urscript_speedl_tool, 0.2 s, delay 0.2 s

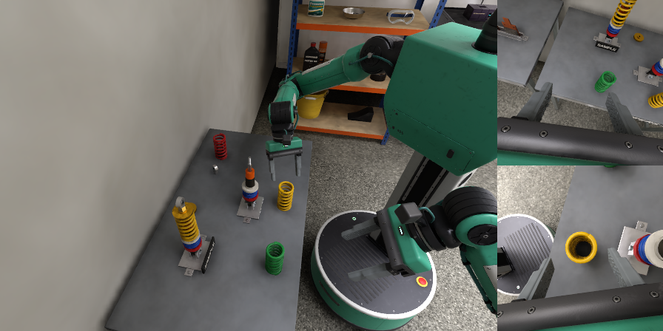R 114 682 648, 9 90 -43, -97 -1 -22, 76. L 194 507 266, -71 70 7, 10 0 100, 76. Base. Camera 1584, -1 70 71, 100 2 0

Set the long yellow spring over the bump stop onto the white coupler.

speedl(in_tool([0.002, 0.006, 0.108, 0.00, 0.00, 0.00]), a=5) # right
rq_move(78) # right
speedl(in_tool([0.000, 0.000, 0.000, 0.00, 0.00, 0.00]), a=5) # left
rq_move(79) # left
set_base([0.000, 0.000, 0.00])
